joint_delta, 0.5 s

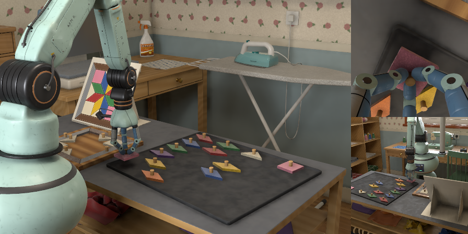R joints -10 33 127 -3 14 22, 363 71 841, 1 1 -100, 99 -15 0, 8, tips 0 -11 146, 11 6 146, -11 7 145. Torso joints 303. Base. Camera -631 -1018 1413, 72 63 -30, 65 -76 -2

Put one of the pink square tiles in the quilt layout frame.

R358534358486612619492t500505498i493496496m506496496
